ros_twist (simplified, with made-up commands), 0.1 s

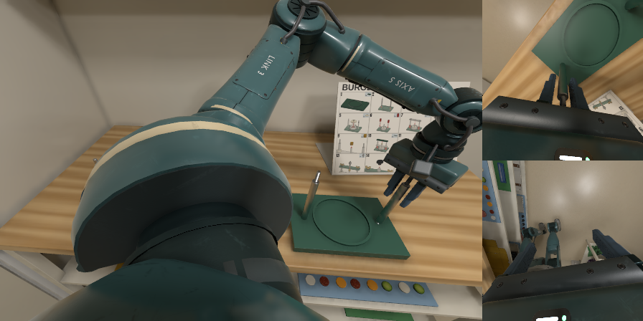R 307 -281 262, 0 0 -100, 0 -100 0, 110. L 487 265 126, 0 0 -100, -21 98 0, 26. Base. Head 72 39. Camera 55 81 482, 23 74 -64, 95 -30 0

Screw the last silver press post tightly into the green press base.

right_twist: {linear: {x: 0.000, y: 0.000, z: 0.000}, angular: {x: 0.00, y: 0.00, z: 0.00}}
right_gripper: {position: 0.110}
left_twist: {linear: {x: 0.002, y: -0.001, z: -0.005}, angular: {x: 0.03, y: -0.03, z: 2.20}}
left_gripper: {position: 0.026}
cmd_vel: {linear: {x: 0.000, y: 0.000}, angular: {z: 0.00}}
head: {pan: 0.00, tilt: 0.00}
